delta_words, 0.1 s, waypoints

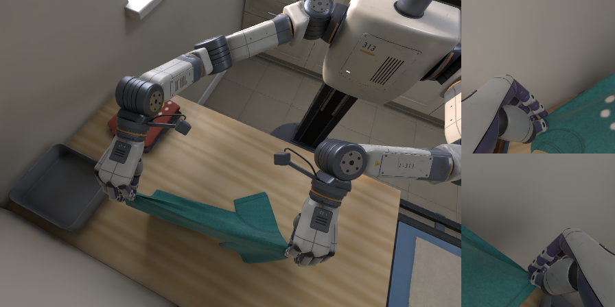R -190 543 168, -10 95 -30, -29 -31 -90, 0, tips 14 39 125, 21 51 126, 4 51 125, -12 46 122, -28 49 109. L 167 542 50, -10 95 -30, 29 31 90, 0, tips 15 -37 125, 21 -52 126, 2 -48 126, -12 -47 122, -27 -49 109. Base. Camera 1551, 6 89 46, 100 -7 0

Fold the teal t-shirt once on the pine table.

R right 7 up 32 near 20 tipnear 4 ccw 1 tipleft 1t505533484i498480491m501491495r500500500l500501500 L right 11 up 32 near 11 tipaway 0t504467484i499518492m503510495r500499500l500499500
